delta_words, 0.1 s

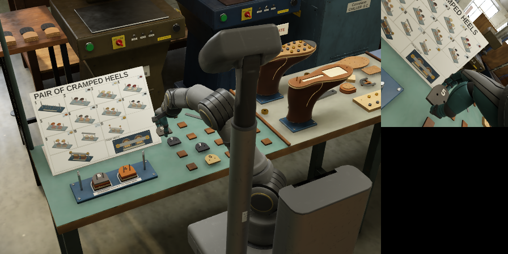R -115 1006 1378, 0 100 0, -44 0 90, 45, tips 13 10 105, 18 68 105, 3 68 106. Base. Camera 1133, -1 59 81, 100 2 0

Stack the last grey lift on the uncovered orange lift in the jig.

R left 49 near 44 tipaway 0 close 15t500513498i499493499m500494499 B500500500
